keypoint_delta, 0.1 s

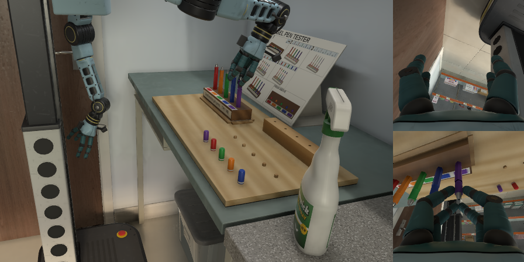R 136 260 1023, -42 91 -3, 7 0 -100, 11, tips 19 -13 131, 19 14 131, -19 6 131, -19 -8 130. L -499 680 1343, -51 86 -8, 55 25 -79, 112, tips 19 66 131, 19 -66 131, -19 -66 131, -19 66 131. Base. Camera 1323, 2 40 92, 100 -5 0

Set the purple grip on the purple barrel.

R495500520496501451538501447t500494500i500505500m500507500r500494500 L500500501r500500500 B500500500
